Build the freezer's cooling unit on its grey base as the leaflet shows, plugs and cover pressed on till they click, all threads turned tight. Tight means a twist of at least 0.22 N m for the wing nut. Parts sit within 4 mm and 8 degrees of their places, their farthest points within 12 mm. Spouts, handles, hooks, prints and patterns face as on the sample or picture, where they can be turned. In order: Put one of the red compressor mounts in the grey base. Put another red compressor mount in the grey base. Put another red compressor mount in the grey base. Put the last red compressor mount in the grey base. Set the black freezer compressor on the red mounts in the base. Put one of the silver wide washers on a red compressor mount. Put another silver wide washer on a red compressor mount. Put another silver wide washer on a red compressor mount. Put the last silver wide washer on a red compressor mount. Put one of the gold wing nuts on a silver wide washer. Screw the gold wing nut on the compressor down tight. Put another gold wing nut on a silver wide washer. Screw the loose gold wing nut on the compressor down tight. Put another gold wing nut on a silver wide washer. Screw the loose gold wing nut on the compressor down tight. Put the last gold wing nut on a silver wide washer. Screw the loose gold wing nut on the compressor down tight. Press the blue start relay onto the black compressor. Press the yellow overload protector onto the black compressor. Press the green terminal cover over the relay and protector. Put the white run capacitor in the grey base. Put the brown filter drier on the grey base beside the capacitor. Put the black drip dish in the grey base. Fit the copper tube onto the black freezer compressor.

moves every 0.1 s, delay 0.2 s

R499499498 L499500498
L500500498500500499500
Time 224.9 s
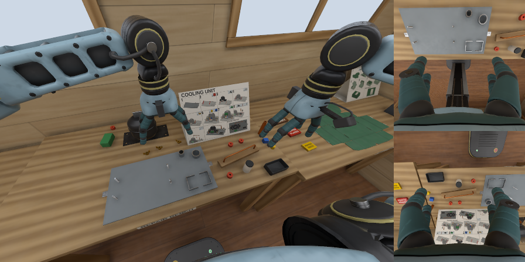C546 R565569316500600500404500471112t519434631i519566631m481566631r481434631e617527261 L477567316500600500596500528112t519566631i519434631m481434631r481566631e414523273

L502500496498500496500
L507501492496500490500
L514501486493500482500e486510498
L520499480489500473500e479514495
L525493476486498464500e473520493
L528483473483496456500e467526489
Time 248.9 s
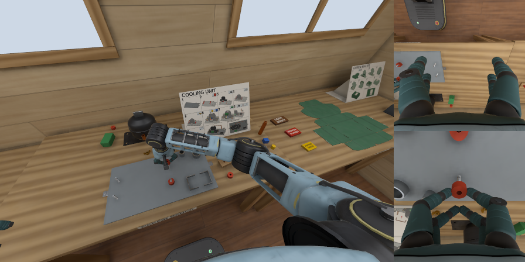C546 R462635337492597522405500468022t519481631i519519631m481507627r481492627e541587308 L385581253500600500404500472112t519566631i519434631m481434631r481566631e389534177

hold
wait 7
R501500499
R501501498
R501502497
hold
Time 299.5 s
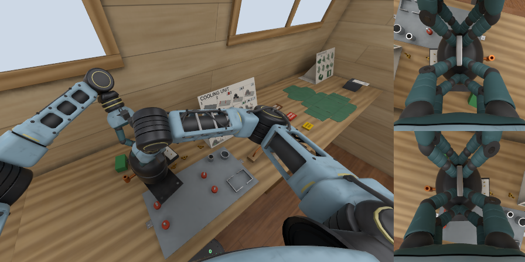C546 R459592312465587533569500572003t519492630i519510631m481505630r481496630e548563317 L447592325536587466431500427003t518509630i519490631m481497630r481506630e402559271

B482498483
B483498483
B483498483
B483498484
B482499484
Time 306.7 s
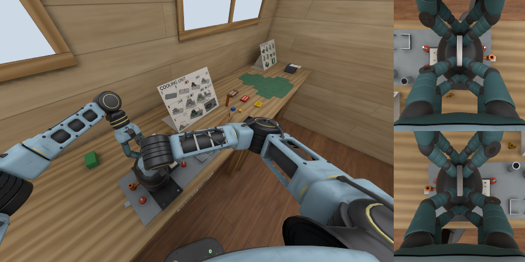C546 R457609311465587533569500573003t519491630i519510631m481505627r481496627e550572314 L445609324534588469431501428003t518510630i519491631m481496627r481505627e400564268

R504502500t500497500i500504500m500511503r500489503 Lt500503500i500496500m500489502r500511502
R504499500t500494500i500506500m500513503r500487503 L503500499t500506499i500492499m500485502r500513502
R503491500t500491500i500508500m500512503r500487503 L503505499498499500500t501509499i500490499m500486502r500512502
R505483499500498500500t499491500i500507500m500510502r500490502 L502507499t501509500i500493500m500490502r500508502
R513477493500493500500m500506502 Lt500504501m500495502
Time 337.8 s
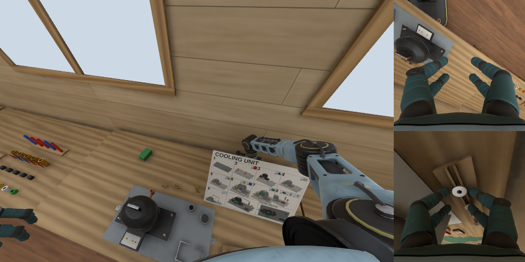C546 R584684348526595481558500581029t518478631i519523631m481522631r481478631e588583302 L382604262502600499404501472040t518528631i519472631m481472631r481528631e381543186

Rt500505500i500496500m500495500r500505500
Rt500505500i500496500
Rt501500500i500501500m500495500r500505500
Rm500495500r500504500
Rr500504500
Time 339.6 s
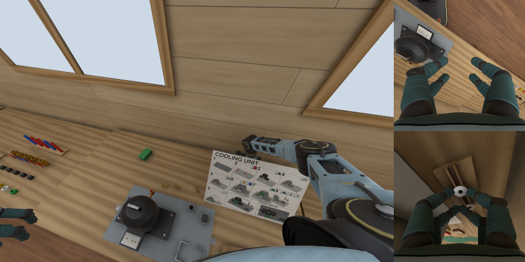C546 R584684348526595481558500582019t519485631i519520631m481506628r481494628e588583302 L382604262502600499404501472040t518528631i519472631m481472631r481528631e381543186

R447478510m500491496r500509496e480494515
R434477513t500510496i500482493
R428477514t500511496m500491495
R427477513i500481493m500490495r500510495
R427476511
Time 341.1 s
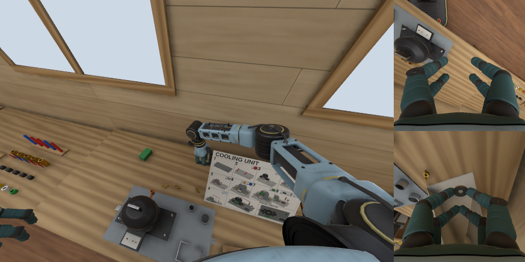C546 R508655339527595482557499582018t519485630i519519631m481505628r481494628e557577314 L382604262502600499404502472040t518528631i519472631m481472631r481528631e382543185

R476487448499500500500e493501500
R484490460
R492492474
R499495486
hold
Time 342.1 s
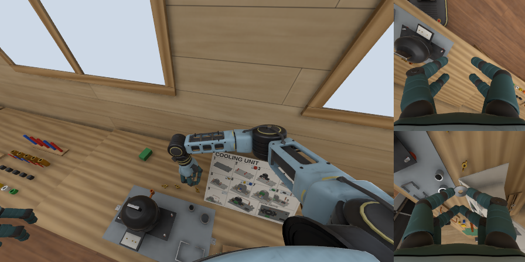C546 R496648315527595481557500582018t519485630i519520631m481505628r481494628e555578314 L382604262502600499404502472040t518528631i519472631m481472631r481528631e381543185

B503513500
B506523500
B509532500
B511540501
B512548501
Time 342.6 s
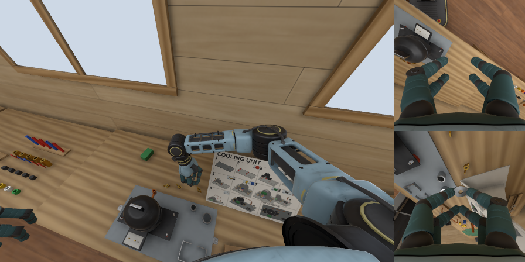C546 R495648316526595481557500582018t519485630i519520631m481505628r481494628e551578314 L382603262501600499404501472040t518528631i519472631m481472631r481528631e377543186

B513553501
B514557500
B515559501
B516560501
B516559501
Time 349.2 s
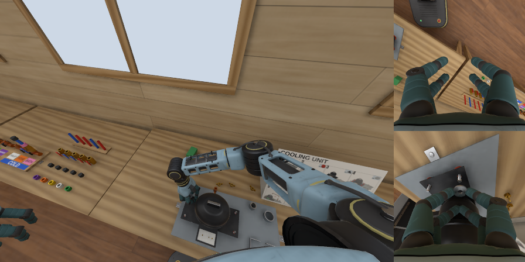C546 R494671304527595481557500582018t519485631i519519631m481505628r481494628e550589308 L382604262502600499404502472040t518528631i519472631m481472631r481528631e382543186

R501505499i499474488
R501506499i499474488
R500506499i499474488
R500506499i499474488
R500506499i499474488
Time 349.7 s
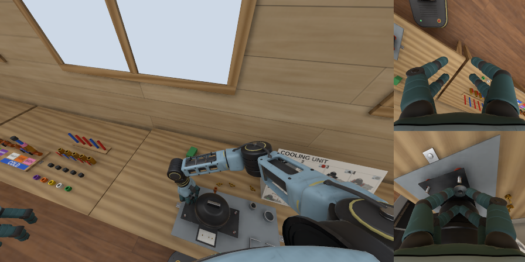C546 R494673304527594481557500582018t519484631i519518631m481505628r481494628e549590307 L382604262502600499404502472040t518528631i519472631m481472631r481528631e382543186

R501506500i499474488
R501505500i499474488
R501504500i499474488e498499500
R501503499i499474488e498498501
R501502500i499474488
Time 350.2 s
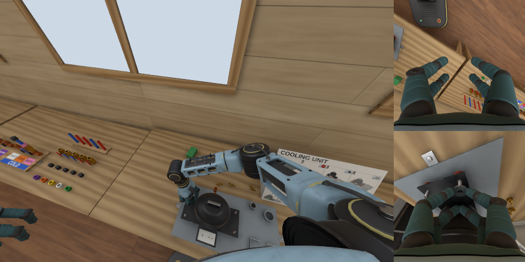C546 R493676304527595481557500582018t519484631i519518631m481505628r481494628e548591306 L382604262502600499404502472040t518528631i519472631m481472631r481528631e382543186

R500501500500500501500i499474488
R500501500i499474488
R501502499i499474488
R502502498i499474488
R503502498i499474488
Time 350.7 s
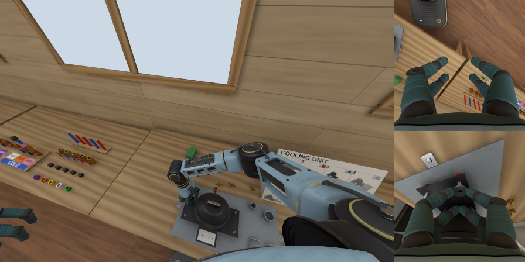C546 R493676304526595481557500582018t519484631i519518631m481505628r481494628e547591307 L382604262502600499404502472040t518528631i519472631m481472631r481528631e382543186

R503502498i499474488
R503502498i499474488
Ri499474488
R502502499i499474488
R501502499i499474488
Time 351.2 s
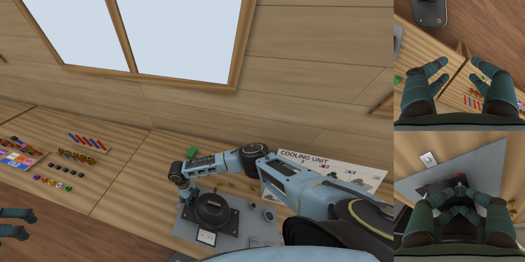C546 R494677304526595481557500582018t519484631i519518631m481505628r481494628e548591306 L382604262502600499404502472040t518528631i519472631m481472631r481528631e382543186

R501503500i499474488
R501504500i499474488
R501504500i499474488
R501504499i499474488
R501503499i499474488
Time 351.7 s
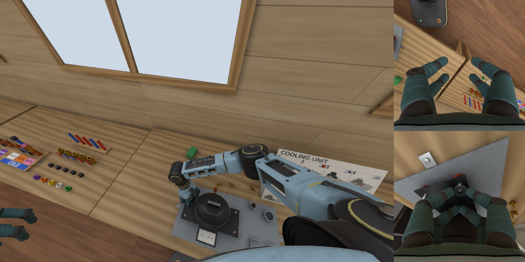C546 R494679304526595481557500582018t519484631i519518631m481505628r481494628e547592306 L382604262502600499404502472040t518528631i519472631m481472631r481528631e382543186

Ri499474487
Ri499474487
Ri499474487
Ri499474487
Ri499474487
Rt500508497i499486495m500492496r500508496
Rt501500500i500501500m500501500r500500501
R501499499t500498500i500502500m500502500r500498500
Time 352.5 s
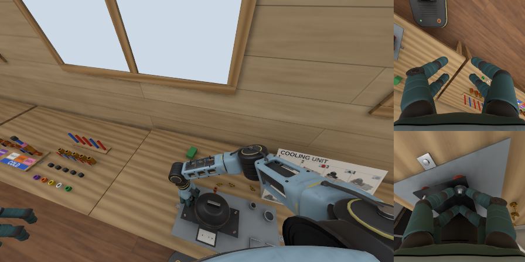C546 R494680304526595481557501582018t519485631i519519631m481505628r481494628e547592306 L382604262502600499404502472040t518528631i519472631m481472631r481528631e381543186

Rt500495500i500503500m500504500r500496500
R501494500t500492500i500506500m500511501r500488501
R501487500t500492500i500506500m500513502r500487502
R501473500i500506500m500514502r500486502
R502456499i500501500
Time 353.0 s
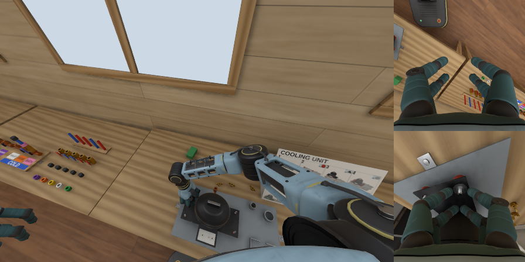C546 R494679304526595481557501582027t519480631i519523631m481510629r481490629e547592306 L382604262502600499404502472040t518528631i519472631m481472631r481528631e382543186

R502441499i500499500m500506501r500494501e514476516
R503430500i500498500e514471517
R508427501r500498500e518469516
R518427504m500502500e526469514
R532433507500500500500m500501500r500499500
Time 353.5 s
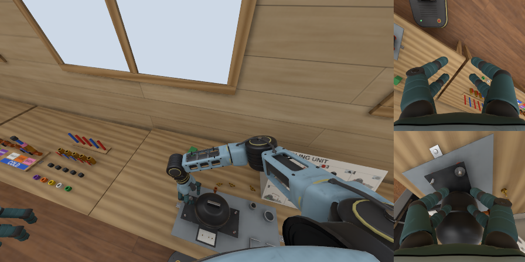C546 R494661304526595482557500582036t519474631i519526631m481524631r481476631e553585311 L382604262502600499404502472040t518528631i519472631m481472631r481528631e382543186

R546442511
R558452514500500500500
R565461516500500500500
R570468517501501500500
R571473517501501501500
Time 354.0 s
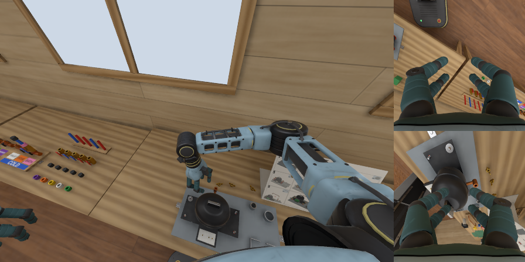C546 R510632308524595483557500582036t519474631i519526631m481525631r481475631e576570313 L383604262502600499404502472040t518528631i519472631m481472631r481528631e382543186

R573476518
R573477518501500501500e559476462
R573477518e554476458
R573477518501501501500e547477455
R572478517e541479454
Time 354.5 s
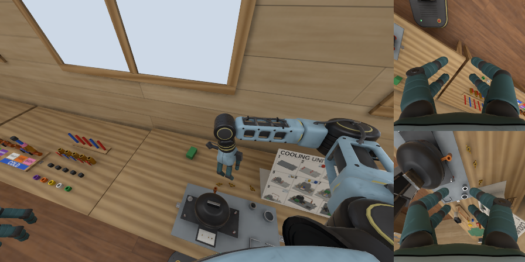C546 R539621316522596484558500582036t519474631i519526631m481525631r481475631e602561299 L382604262502600499404502472040t518528631i519472631m481472631r481528631e381543186

R570479517501501500500
R563481515501500500500
R554483513501500500500
R541487510
R529491507
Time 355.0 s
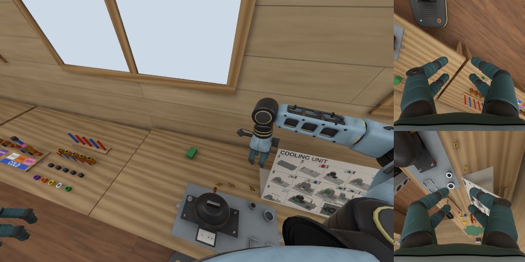C546 R565613323520597485558500581036t519474631i519526631m481525631r481475631e615554284 L382604262502600499404502472040t518528631i519472631m481472631r481528631e381543186

R517495503
R509497501
hold
hold
hold
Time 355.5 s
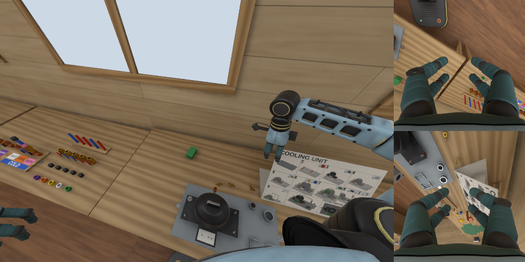C546 R577609326520597486558500581036t519474631i519526631m481525631r481475631e618552277 L382604262502600499404501472040t518528631i519472631m481472631r481528631e381543186

hold
hold
R499500499
hold
hold
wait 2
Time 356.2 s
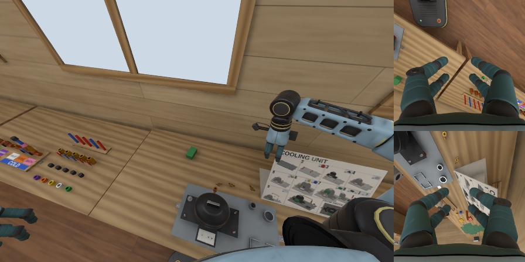C546 R577609326520597486558500581036t519474631i519526631m481525631r481475631e618552278 L382604262502600499404501472040t518528631i519472631m481472631r481528631e381543186

B499498500
B498490500
B495480500
R504500499500500501500 B492469500
B490459499
B488450499
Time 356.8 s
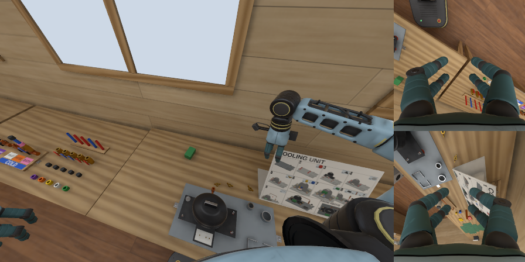C546 R578609326521597486558500581036t519474631i519526631m481525631r481475631e621552277 L383604262502600499404502472040t518528631i519472631m481472631r481528631e384543186

B486444499
B485440500
B484437500
B484437499
B485438499
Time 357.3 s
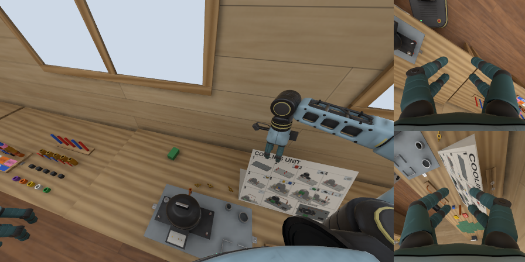C546 R577609326520597486558500581036t519474631i519526631m481525631r481475631e614552277 L382604262502600499404501472040t518528631i519472631m481472631r481528631e377543186

B486441499
R500500499 B487446500
B488454499
B490462500
B493472500
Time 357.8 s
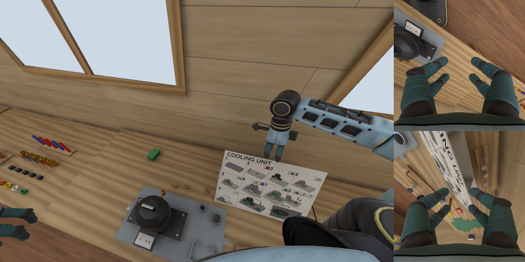C546 R577609326519597486558500581036t519474631i519526631m481525631r481475631e614552277 L382603262501600499404501472040t518528631i519472631m481472631r481528631e377543186

B496483500
hold
hold
hold
hold
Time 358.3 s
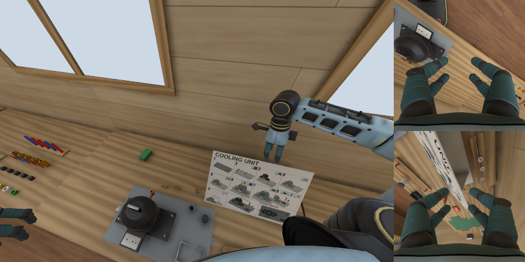C546 R576609326519597486558500581036t519474631i519526631m481525631r481475631e616553278 L381603262501600499404501472040t518528631i519472631m481472631r481528631e379543186

hold
hold
hold
hold
hold
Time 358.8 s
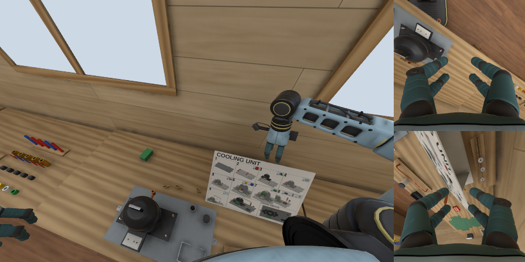C546 R577609326520597486558500581036t519474631i519526631m481525631r481475631e618552277 L382604262502600499404501472040t518528631i519472631m481472631r481528631e381543186

R500500500
R504503503
R511509509
R521519520
R530530530
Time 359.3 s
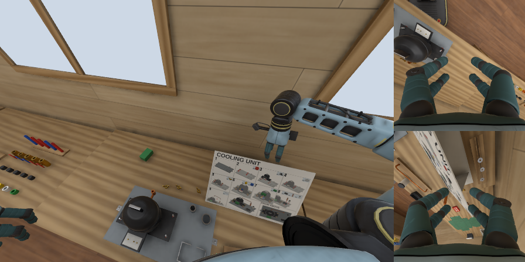C546 R578610327520597486558500581036t519474631i519526631m481525631r481475631e618552277 L382604262502600499404502472040t518528631i519472631m481472631r481528631e381543186

R535542534
R537552532
R536560524
R536565514
R535568506
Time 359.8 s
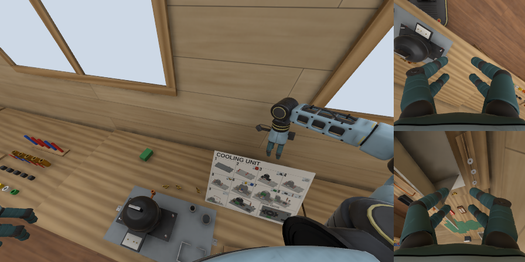C546 R590626339519597484559501581036t519474631i519526631m481525631r481475631e616555281 L382604262502600499404501472040t518528631i519472631m481472631r481528631e381543186

R535569501
R534567499
R532564499502500500500
R528555498
R522545498e489516510
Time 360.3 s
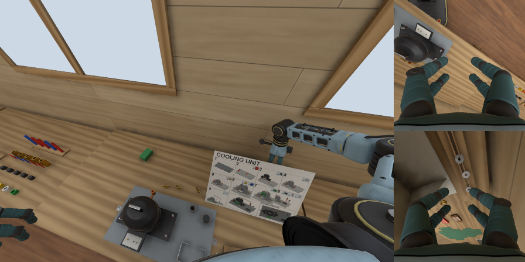C546 R605654342519597484559501581036t519474631i519526631m481525631r481475631e612562286 L382604262502600499404501472040t518528631i519472631m481472631r481528631e381543186

R516532497e491512508
R510521498e493508507
R506511499501500499500
hold
hold
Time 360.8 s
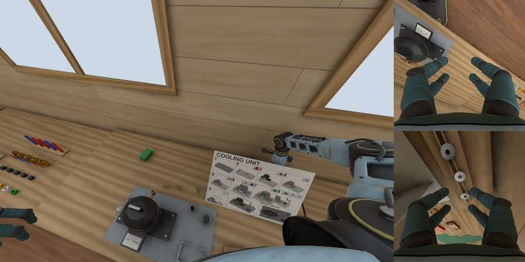C546 R613671342519597486559500581036t519474631i519526631m481525631r481475631e608569291 L382604262502600499404501472040t518528631i519472631m481472631r481528631e381543186

R500499499
hold
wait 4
R500508499
R499517499
R499526499
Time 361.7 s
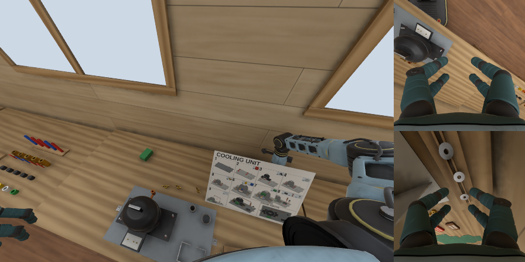C546 R613671342520597486559500581036t519474631i519526631m481525631r481475631e608569291 L382603262502600499404501472040t518528631i519472631m481472631r481528631e381543186

R499529500
R499526500
R499520499
R500511499
R500505499
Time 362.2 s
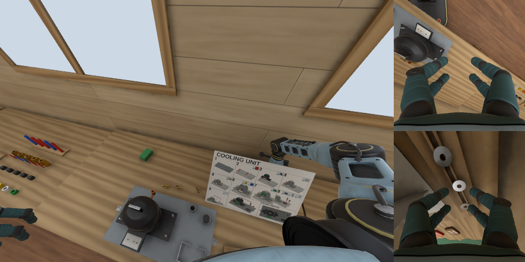C546 R613682342520597485559500581036t519474631i519526631m481525631r481475631e602576294 L382603262502600499404501472040t518528631i519472631m481472631r481528631e381543186

hold
hold
hold
Rt500504500i500495500m500495500r500505500
hold
Rt500504500i500495500
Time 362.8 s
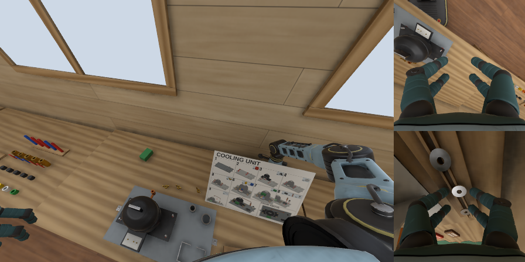C546 R613684342520597486559500581036t519474631i519526631m481525631r481475631e601577295 L382603262502600499404501472040t518528631i519472631m481472631r481528631e381543186

Rt500504500i500495500m500495500r500505500
Rt500499500i500495500m500496500r500505500
R500499499i500495500m500496500
Ri500495500m500496500r500505500
Ri500495500m500496500r500505500
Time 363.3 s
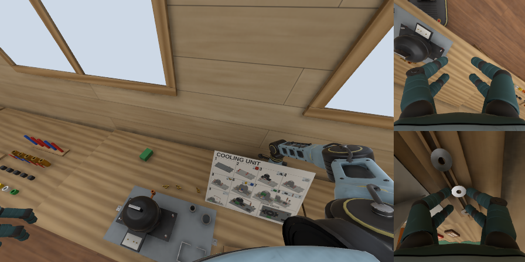C546 R613684342520597486559500581024t519479631i519519631m481519631r481482631e601577295 L382603262502600499404501472040t518528631i519472631m481472631r481528631e381543186

Ri500495500m500496500
Ri500500499m500496500r500505500
Ri500498499m500498500r500501500
Rt500507499i500489496m500492497r500508497
Rt500513496i500479491m500483492r500517492
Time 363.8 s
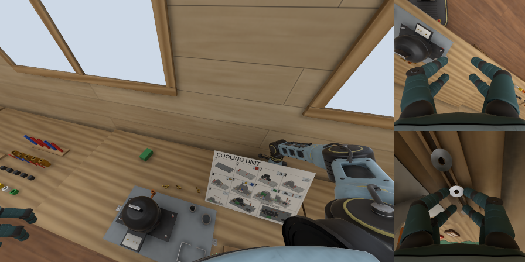C546 R613684342520597486559500581023t519476631i519515631m481513631r481488631e601577295 L382603262502600499404501472040t518528631i519472631m481472631r481528631e381543186

Rt500517494i500474487m500478488r500522487
Rm500483490r500517490
Rt500517494i500475487m500483490r500517490
hold
Rr500517490
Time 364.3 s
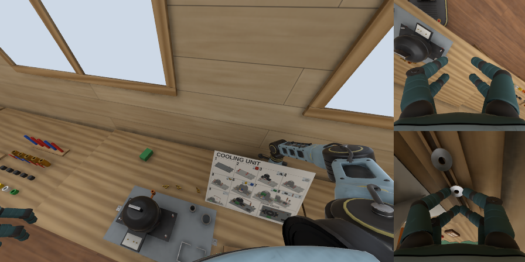C546 R613684342520597486559500581015t519480629i519511630m481506628r481495628e601577295 L382604262502600499404501472040t518528631i519472631m481472631r481528631e381543186

Rt500507498i500489495m500487493r500513493
Rt500506498i500493497m500484492r500516492
Rt500507498i500492497
Ri500491496m500483492r500517491
R500498498t500508497i500490495m500482491r500518490
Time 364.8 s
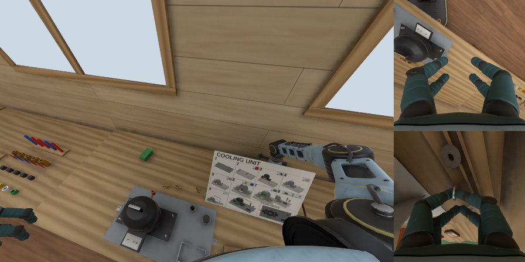C546 R613684342520597486559500581000t519487628i519499625m481506628r481495628e601577294 L382603262502600499404501472040t518528631i519472631m481472631r481528631e381543185

Rt500509497i500489494m500481490r500519490
hold
Rt500510497i500488494m500480489r500520489
Rt500510496i500487493m500479488r500521488
Rt500511495i500486492
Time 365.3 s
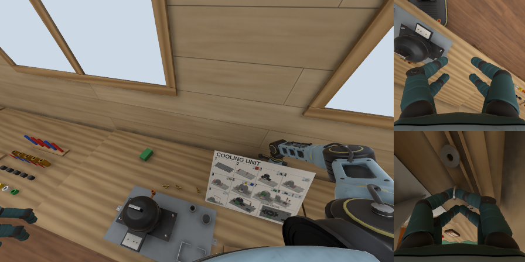C546 R613684342520597486559500581000t519488628i519499626m481506629r481495629e601577295 L382603262502600499404501472040t518528631i519472631m481472631r481528631e381543186

R500498499
R500492499
R496485500
R479482504
R458483509
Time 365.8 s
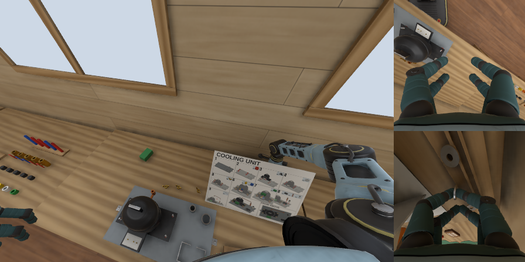C546 R613683342520597486559500581000t519489628i519499627m481506629r481495629e601577294 L382603262502600499404501472040t518528631i519472631m481472631r481528631e381543186

R440486513
R430488516
R426490517e475503521
R425490517e470504523
R426490516e466505524
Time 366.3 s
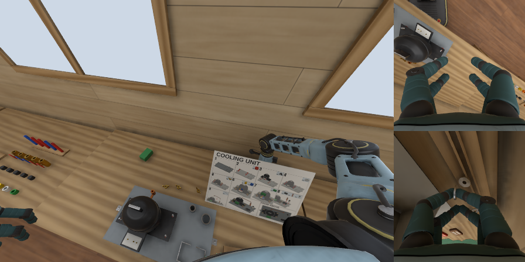C546 R592676347520597486559500581000t519489628i519499627m481506629r481495629e598575299 L382603262502600499404501472040t518528631i519472631m481472631r481528631e381543186

R426490516e462507522
R426490515501499501500e459509521
R425491514501498500500e454507520
R425491512502496500500
R424492509503493499500
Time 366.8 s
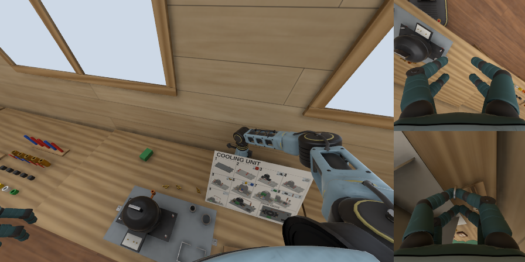C546 R560672354520597486558500581000t519489628i519499627m481506629r481495629e582578308 L382604262502600499404501472040t518528631i519472631m481472631r481528631e381543185

R424493501505487497500
R425496493509479496500
R427503484513471495500e460503505
R430512477516465495500e461505502
R435522474517462496500
